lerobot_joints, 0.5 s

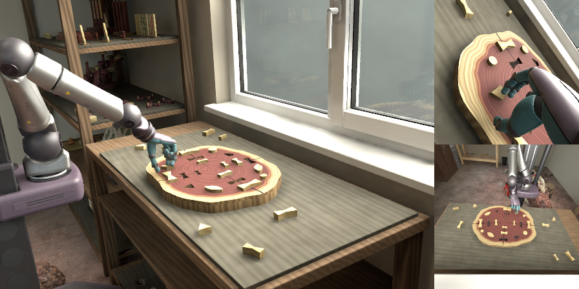R joints 104 34 79 128 -11 17 -49, 404 -134 70, 7 -4 -100, 93 37 5, 42, tips 15 18 124, 24 73 124, 6 76 125, -10 40 66, -21 39 59. Torso joints 516. Base. Camera -97 -1412 582, 46 83 -31, 86 -50 -6
{"j1.pos": 104.2, "j2.pos": 34.5, "j3.pos": 79.0, "j4.pos": 128.4, "j5.pos": -11.0, "j6.pos": 17.1, "j7.pos": -48.7, "grip.pos": 43, "thumb_x.pos": 15.3, "thumb_y.pos": 17.5, "thumb_z.pos": 124.0, "index_x.pos": 23.8, "index_y.pos": 72.7, "index_z.pos": 123.6, "middle_x.pos": 6.3, "middle_y.pos": 75.8, "middle_z.pos": 125.0, "ring_x.pos": -9.7, "ring_y.pos": 40.1, "ring_z.pos": 66.0, "little_x.pos": -21.4, "little_y.pos": 38.6, "little_z.pos": 58.9, "t1.pos": 516.4, "forward.pos": 0.0, "left.pos": 0.0, "turn_left.pos": 0.0}

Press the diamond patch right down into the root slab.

{"j1.pos": 103.4, "j2.pos": 30.1, "j3.pos": 81.8, "j4.pos": 127.3, "j5.pos": -9.2, "j6.pos": 20.6, "j7.pos": -46.3, "grip.pos": 32, "thumb_x.pos": 14.6, "thumb_y.pos": 19.0, "thumb_z.pos": 124.0, "index_x.pos": 23.3, "index_y.pos": 74.0, "index_z.pos": 125.6, "middle_x.pos": 6.3, "middle_y.pos": 74.6, "middle_z.pos": 124.9, "ring_x.pos": -9.7, "ring_y.pos": 40.2, "ring_z.pos": 66.3, "little_x.pos": -21.3, "little_y.pos": 39.4, "little_z.pos": 59.9, "t1.pos": 515.6, "forward.pos": 0.0, "left.pos": -0.1, "turn_left.pos": 0.0}
